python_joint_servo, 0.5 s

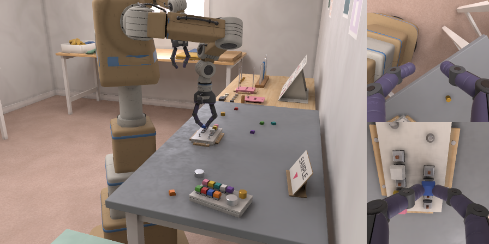R joints 86 11 -114 108 -67 -12 41, 292 -131 892, 0 0 -100, -82 58 0, 9, tips 0 -12 145, 0 13 145. L joints 123 50 -121 129 -74 13 5, 306 321 1062, 0 1 -100, 94 33 0, 32, tips 0 24 147, 0 -24 147. Torso joints 599. Base. Camera -132 -1377 1378, 24 91 -34, 97 -26 -1
right.servo_j([1.493, 0.196, -1.996, 1.884, -1.176, -0.211, 0.708])
right.gripper.move(0.009)
right.move_thumb(0.000, -0.012, 0.145)
right.move_index(0.000, 0.013, 0.145)
left.servo_j([2.154, 0.875, -2.104, 2.256, -1.294, 0.229, 0.081])
left.gripper.move(0.032)
left.move_thumb(0.000, 0.024, 0.147)
left.move_index(0.000, -0.024, 0.147)
torso.move(0.599)
base.move(0.000, 0.000, 0.000)

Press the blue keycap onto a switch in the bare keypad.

right.servo_j([1.450, 0.188, -2.018, 1.836, -1.148, -0.243, 0.670])
right.gripper.move(0.000)
right.move_thumb(0.000, 0.013, 0.130)
right.move_index(0.000, -0.024, 0.122)
left.servo_j([2.153, 0.874, -2.104, 2.253, -1.294, 0.230, 0.079])
